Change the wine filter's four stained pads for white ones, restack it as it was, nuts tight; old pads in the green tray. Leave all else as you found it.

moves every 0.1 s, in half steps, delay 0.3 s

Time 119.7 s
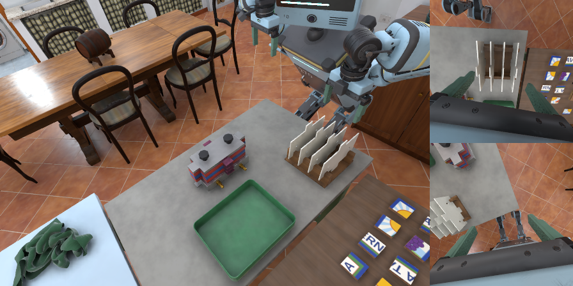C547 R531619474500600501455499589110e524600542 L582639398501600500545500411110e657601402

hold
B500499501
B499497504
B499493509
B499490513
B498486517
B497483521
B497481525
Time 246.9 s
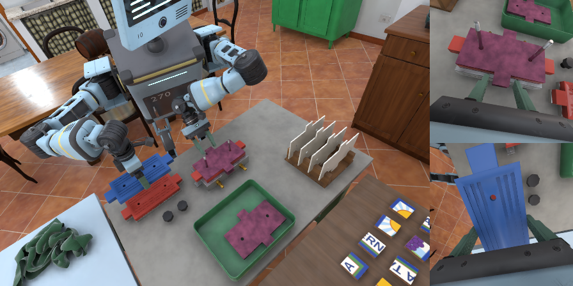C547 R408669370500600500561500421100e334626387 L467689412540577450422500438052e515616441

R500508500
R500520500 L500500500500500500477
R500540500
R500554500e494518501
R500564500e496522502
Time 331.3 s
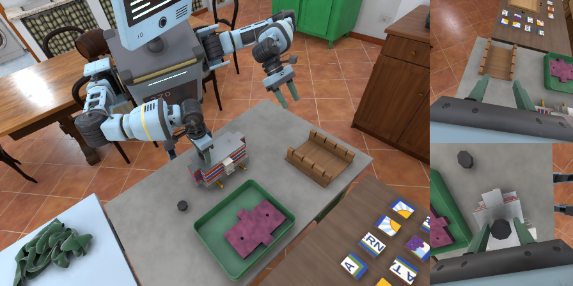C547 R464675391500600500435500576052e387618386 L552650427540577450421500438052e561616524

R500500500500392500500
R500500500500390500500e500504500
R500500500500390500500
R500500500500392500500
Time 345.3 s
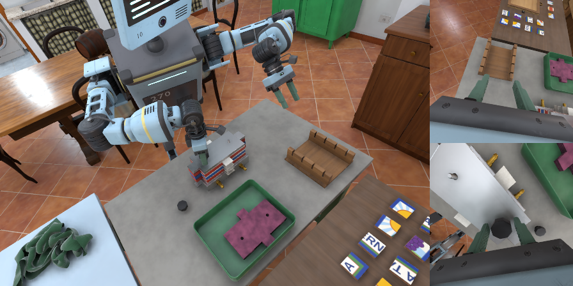C547 R464675391500600500534500406052e387623385 L552650427540577450421500438052e561616524

R500500500500392500500e500500500
R500500500498394499500
R500500500498400499500
R500500500500410500476
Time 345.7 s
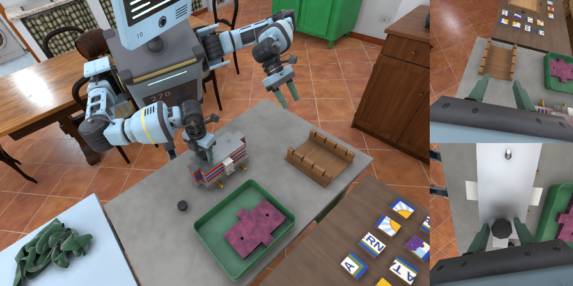C547 R464675391500600500592500461052e387624385 L552650427540577450421500438052e561616524

R500500500499428502500e502498501
R500500500500448500500
R498500499500472500500
hold
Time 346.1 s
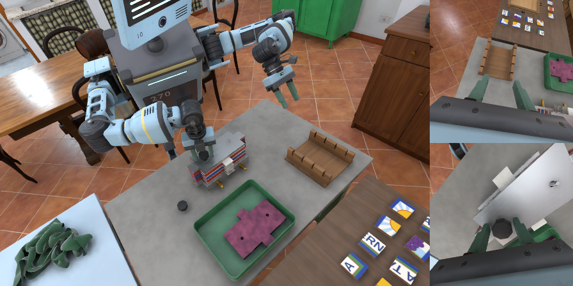C547 R464675391500600500595500531039e387624385 L552650427540577450421500438052e561616524

hold
R498500499499520502500
R498500499500542500500
R498500499500564500500
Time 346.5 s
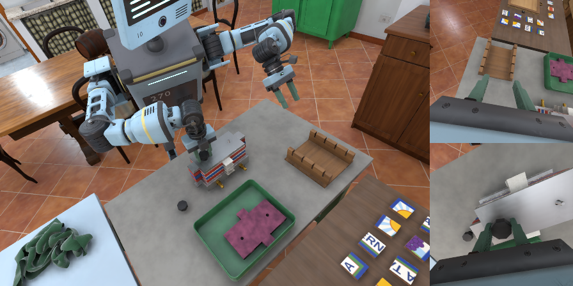C547 R464675391500600500588500548038e387624385 L552650427540577450421500438052e561616524

R498500499500582500500e500492500
R498500499500598500500
R498500499500606500500
R497500501502608501500e500496500
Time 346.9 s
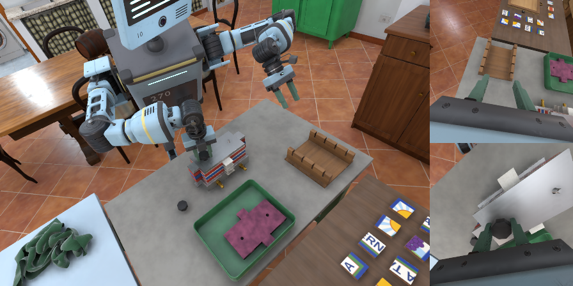C547 R464675391500600500599500513038e387624385 L552650427539577450421500438052e561616524

R497500501502610501500
R497500501500608500500
R497500501500608500500e502492501
R497500501502610501500
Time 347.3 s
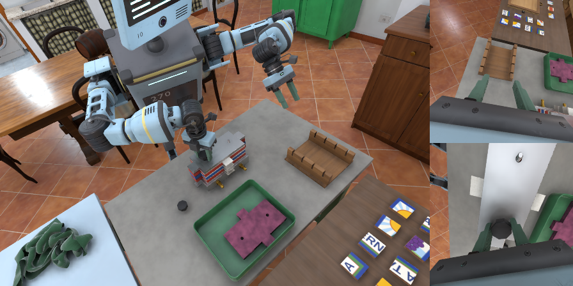C547 R464675391500600500579500439038e387623385 L552650427539577450421500438052e561616524

R497500501502610501500
R497500501501610498500e498496499
R497500501501610498500
R497500501503610499500
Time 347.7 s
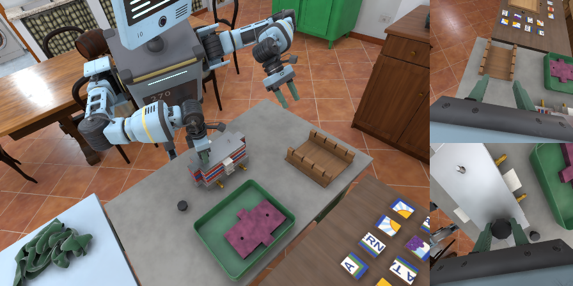C547 R464675391500600500510500401038e387623386 L552650427540577450421500438052e561616524

R497500501503610499500e500496500
R497500501503610499500
R497500501503610499500e497490501
R497500501503610499500
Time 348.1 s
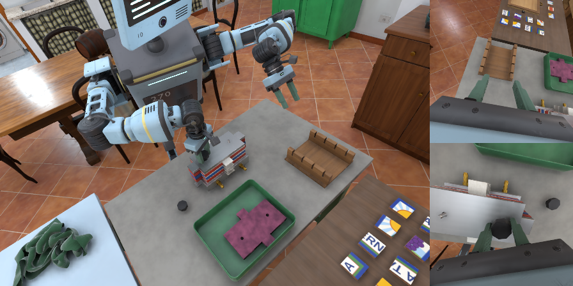C547 R464675391500600499435499424038e387621386 L552650427539577450421500438052e561616524

R499500502501610498500
R499500502501610498500
R499500502501604498500e496492500
R499500502501578498500
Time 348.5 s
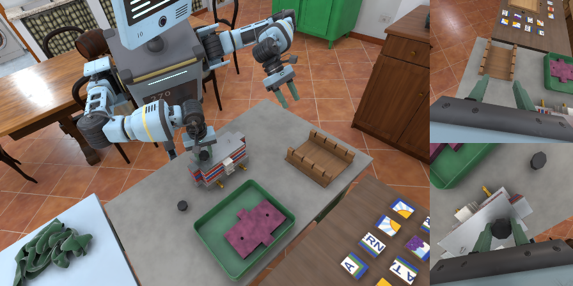C547 R464675391499600500400499496038e387620386 L552650427539577450421500438052e561616524

R500500500500484500500
hold
hold
hold
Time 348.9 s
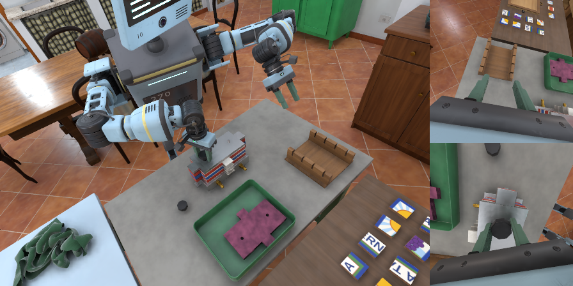C547 R464675391500600500414499551039e387620386 L552650427539577450421500438052e561616524

hold
R498500499499498502514
hold
R500500500500498500500
hold
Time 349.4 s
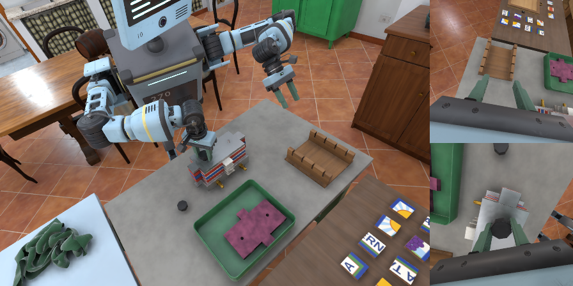C547 R464675391499600500407499537039e387620386 L552650427540577450421500438052e561616524

R502498501
R500488500
R500474500500498500500
R497456501500496500500
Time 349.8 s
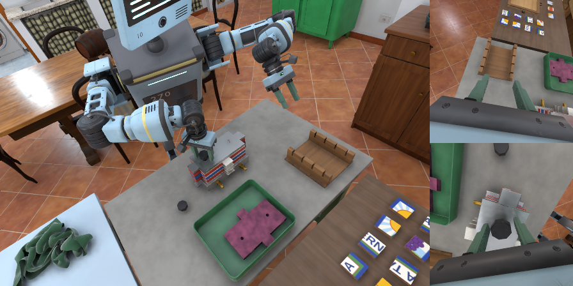C547 R464675391499600500407499536052e387620386 L552650427540577450421500438052e561616524

R494446499500490500500
R487460494500476500500
R477480491500462500500
R466494486500444500500
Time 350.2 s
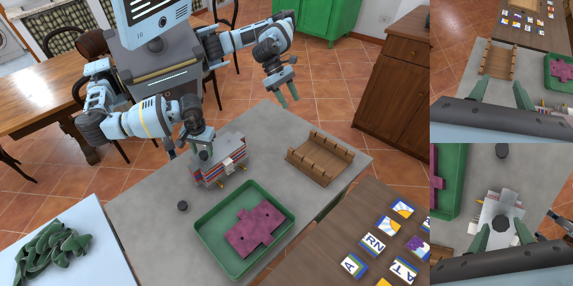C547 R464667391499600500406499533052e387616386 L552650427540577450421500438052e561616524

R459498482500428500500e459502491
R456502480500422500500e456500492
R454502479500420500500
R457506478500418500500
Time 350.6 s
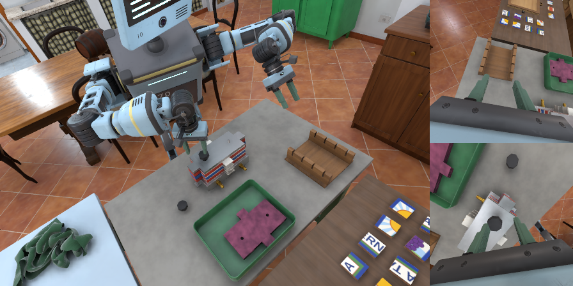C547 R457664388499600500400499493052e380616385 L552650427539577450421500438052e561616524

R461508476500418500500
R466516472499418502500
R471520468499418502500e473510498
R475528464500418500500
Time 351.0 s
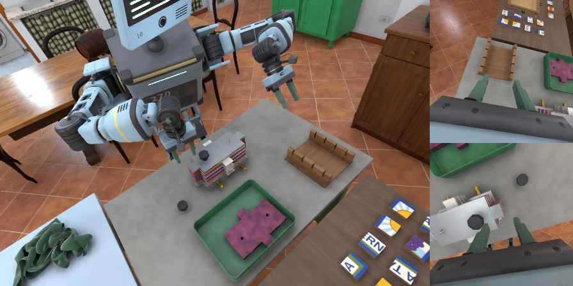C547 R448665383500600500423500436052e370618383 L552650427539577450421500438052e561616524

R480532460500420500500
R484540457499418502500
R488542455500418500500
R492548453500418500500e498522499
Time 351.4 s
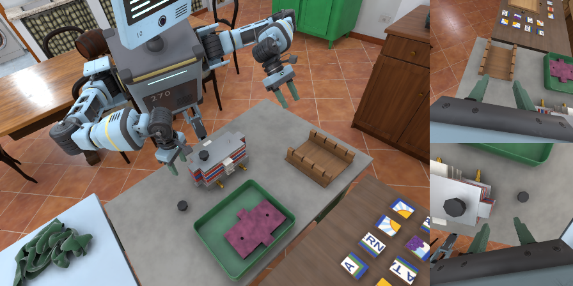C547 R442671375500600500473500404052e365622382 L552650427539577450421500438052e561616524

R495550450498418499500e503518499
R496548453498422499500
R497542458498432499500
R497542467497446501500
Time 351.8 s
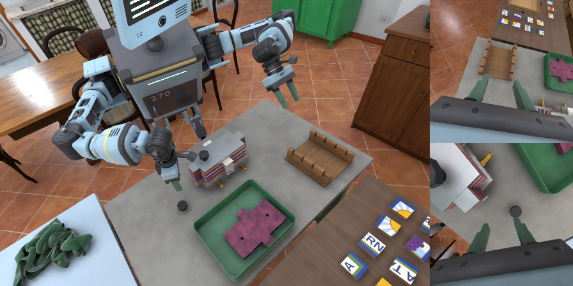C547 R440681364500600500535500406052e365628382 L552650427540577450421500438052e561616524

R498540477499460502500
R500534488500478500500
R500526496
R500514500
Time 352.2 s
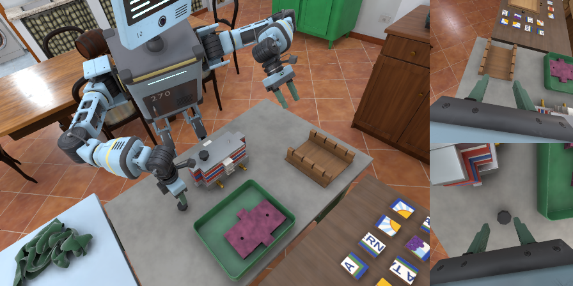C547 R440691357500600500570500429052e366633382 L552650427540577450421500438052e561616524

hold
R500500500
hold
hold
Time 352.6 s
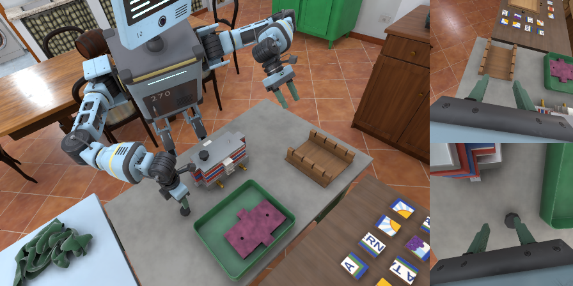C547 R440694357500600500572500431052e366634382 L552650427540577450421500438052e561616524

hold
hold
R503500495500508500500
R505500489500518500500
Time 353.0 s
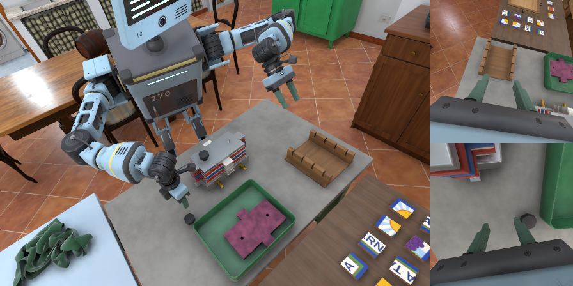C547 R440694357500600500572500431052e366634382 L552650427540577450421500438052e561616524

R510500480500532500500
R515500472500544500500e528494501
R520500463500558500500
R524498458500564500500
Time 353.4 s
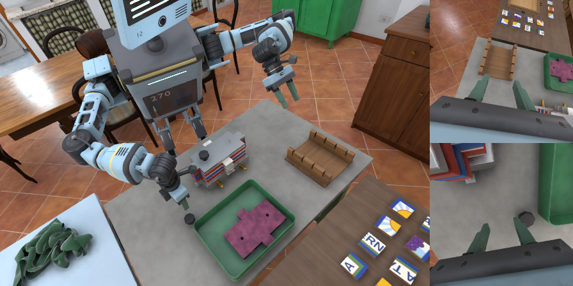C547 R441694354500600500562500421052e368635382 L552650427540577450421500438052e561616524

R521500462500560500500
R518500467500552500500
R512500477500538500500
R507500485500522500500
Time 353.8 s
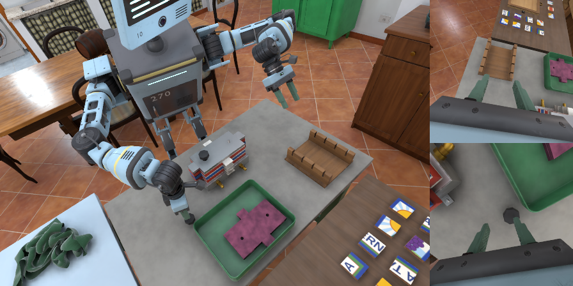C547 R446694346500600500522500402052e378634383 L552650427540577450421500438052e561616524

R501502494500510500500
hold
R500500500
hold
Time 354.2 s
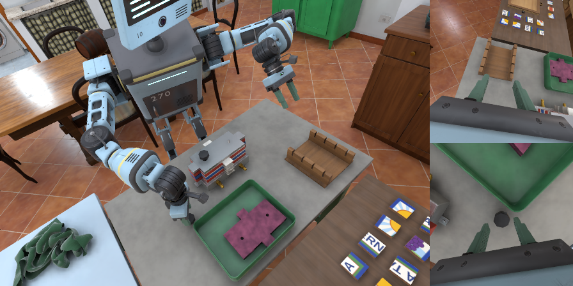C547 R447694342500600500502500400052e383635384 L552650427540577450421500438052e561616524

hold
R500508500
R501518498
R503532499
R503540499
R500536500
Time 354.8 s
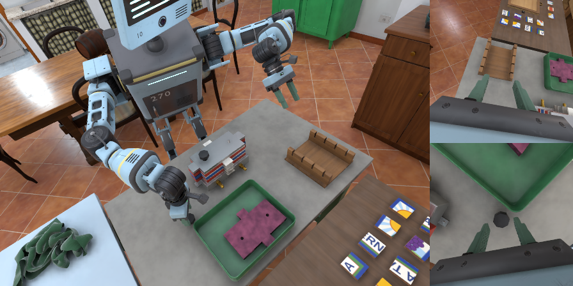C547 R447695342500600500502500400052e383636385 L552650427540577450421500438052e561616524

R500524500e502504501
R501512498
R501502498500500500484
hold
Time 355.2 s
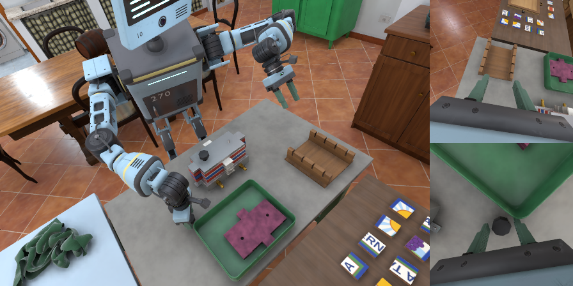C547 R448703342500600500502500400052e384639385 L552650427540577450421500438052e561616524

hold
hold
R500498500
R500486500500500500496
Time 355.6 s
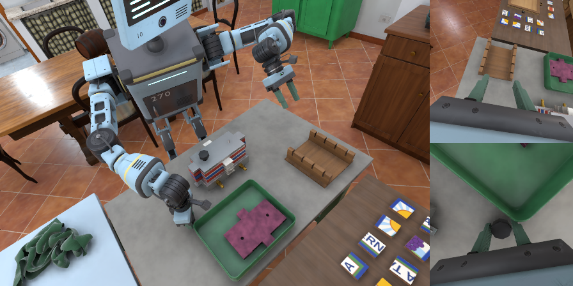C547 R448704342500600500502500400039e384639385 L552650427540577450421500438052e561616524

R502470501
R504450505500494500500
R508436510500486500500
R518438516500474500500
R529452525500462500500
